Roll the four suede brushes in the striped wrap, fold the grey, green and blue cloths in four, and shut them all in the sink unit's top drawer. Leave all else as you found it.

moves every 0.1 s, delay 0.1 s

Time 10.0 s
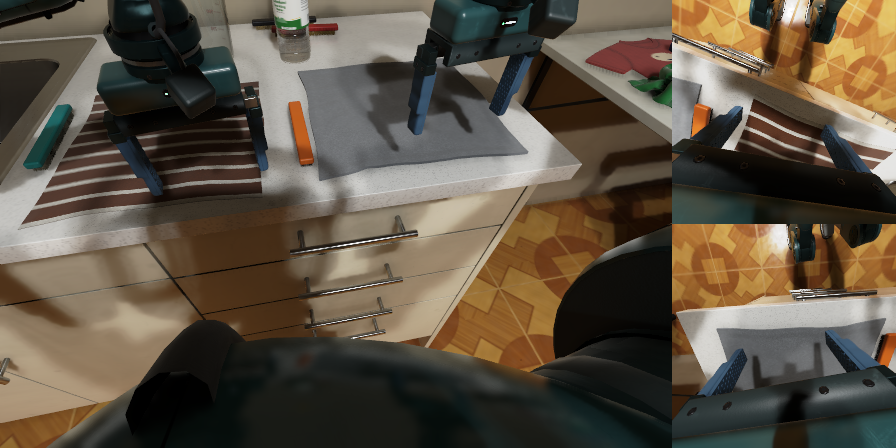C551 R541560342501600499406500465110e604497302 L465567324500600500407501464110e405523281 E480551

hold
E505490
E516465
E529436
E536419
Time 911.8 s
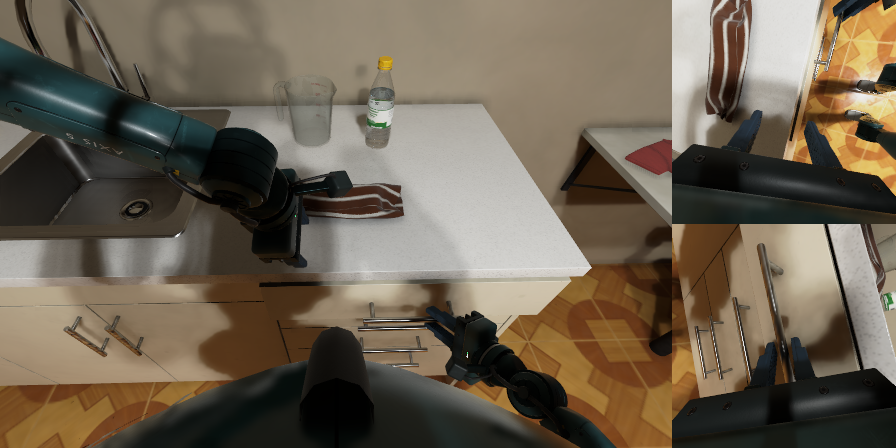C548 R549653327453545576500414550021e599604218 L489601332517593534500534406059e415513304 E500548

hold
R500500500500500500495
hold
R500499500501500500496
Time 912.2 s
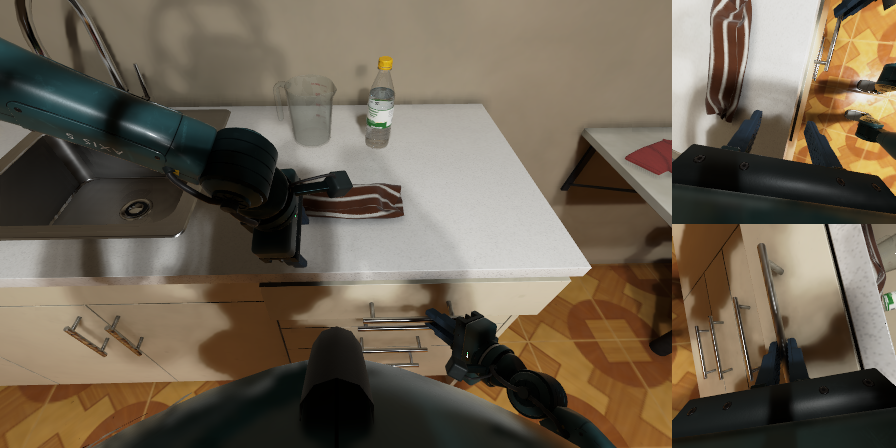C548 R549653326453545576500414551012e599604218 L489601332517593534500534406059e415513304 E500548

hold
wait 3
R500499498
R500499495
R500500490499501501500
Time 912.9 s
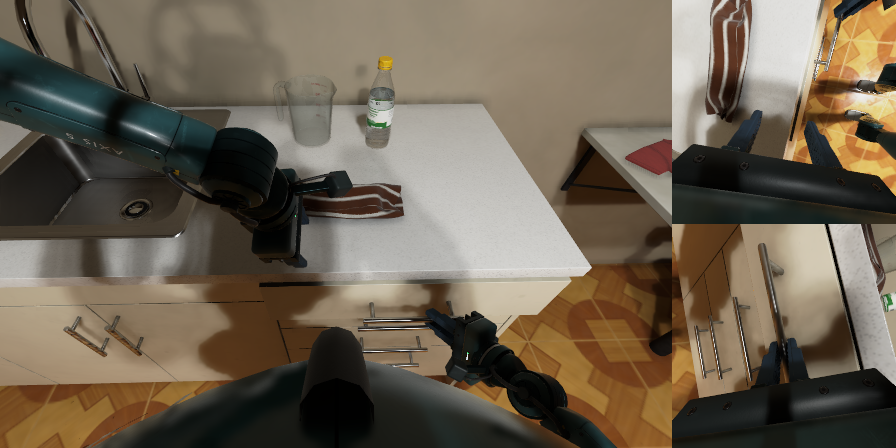C548 R549653326453544576499413550012e599604218 L489601332517593534500534406059e415513304 E500548

R500500487
R500500486499500501500
R500500486499500501500
R500500484498500501500
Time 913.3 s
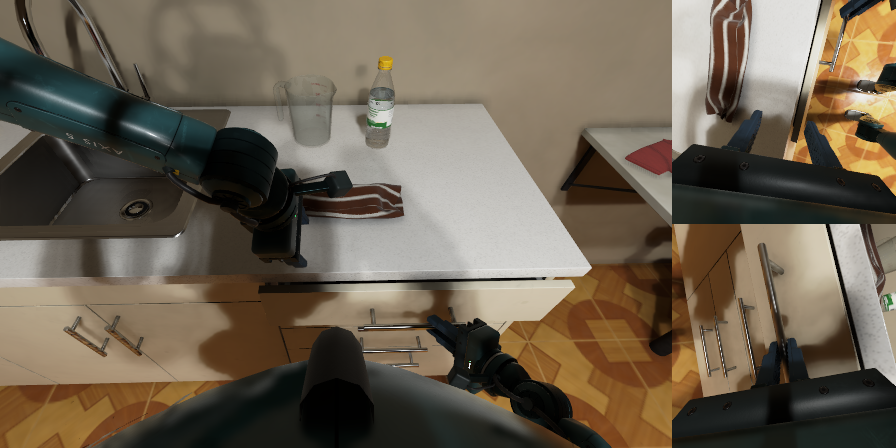C548 R549653321453545576499414551012e600602214 L489601332517593534500534406059e415513304 E500548

R500500482498500501500
R500500479497500501500
R500500476495500501500
R500500474494500501500
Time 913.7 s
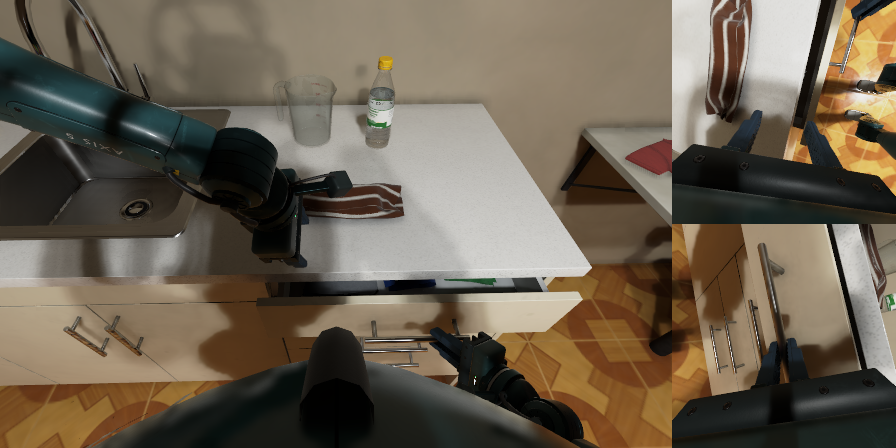C548 R549653314453548574499416554012e599599206 L489601332517593534500534406059e415513304 E500548

R500500473494500501500
R499500474495500501500
R499501476495500501500
R499501478494500502500
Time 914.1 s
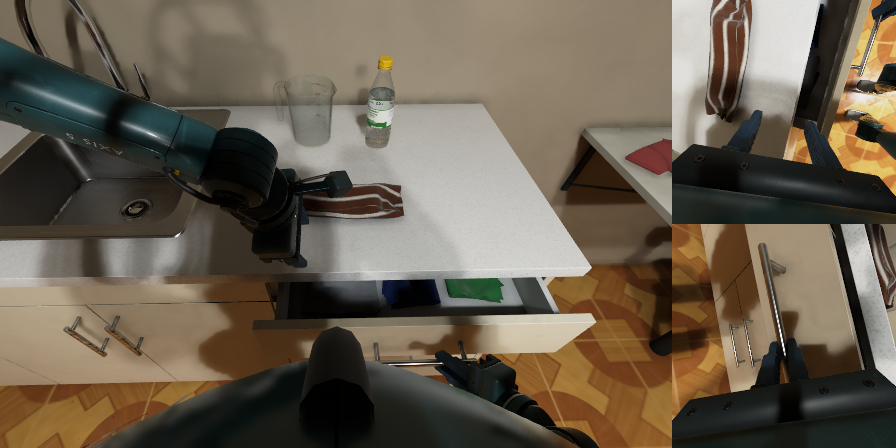C548 R550654303454553571499420560012e598594198 L489601332517593534500534406059e415513304 E500548

R499501479494500502500
R499501479494500502500
R499501479495500502500e497490486
R498501479495500501500e498490487
